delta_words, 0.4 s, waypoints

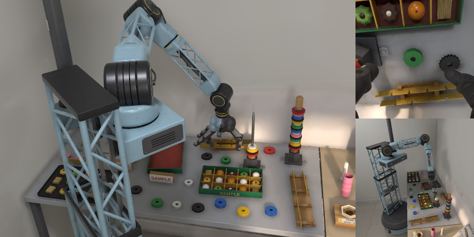R 148 1130 1628, 4 99 12, -95 0 31, 101, tips 0 -68 176, 30 123 158, 0 57 178, -30 123 158. Base. Camera 2009, -3 51 86, 100 6 0

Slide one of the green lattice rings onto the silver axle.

R right 12 down 33 away 29 tipnear 6 ccw 1 tipleft 2 close 23t500513500i500501500m500489500r500502499 B500500500
